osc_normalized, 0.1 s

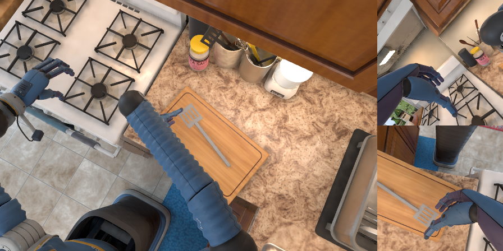R 736 -38 132, 61 -51 -61, -55 28 -79, 59, tips 15 5 143, 23 78 142, 6 79 142, -11 79 138. L 626 274 331, 41 0 -91, -91 0 -41, 70, tips 15 1 143, 23 -84 142, 6 -84 142, -10 -85 137. Camera 563 -197 1049, 17 10 -98, 46 -89 -1

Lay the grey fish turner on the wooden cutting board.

[-0.002, -0.001, 0.136, 0.000, 0.000, 0.000, -0.04, 0.000, 0.000, 0.000, 0.000, 0.000, 0.000, 0.000, 0.000, 0.000, 0.000, 0.000, 0.000, 0.000, 0.000, 0.000, 0.000, 0.000, 0.000, -0.21, 0.000, 0.000, 0.000, 0.000, 0.000, 0.000, 0.000, 0.000, 0.000, 0.000, 0.000, 0.000]
